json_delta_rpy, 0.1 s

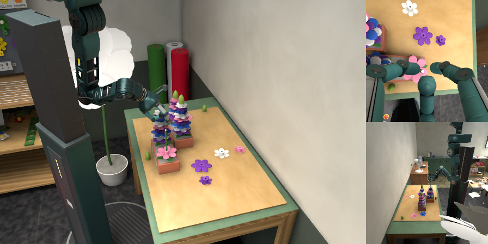R 227 -226 1016, 31 -46 -83, -84 -54 -1, 22, tips 0 -22 145, 13 8 153, 19 -11 99. Base. Camera -515 -1027 1731, 61 57 -55, 68 -74 -1

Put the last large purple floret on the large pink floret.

{"arm": {"grip": 0.17, "index": {"index_x": 0.9, "index_y": 0.5, "index_z": 0.0}}}
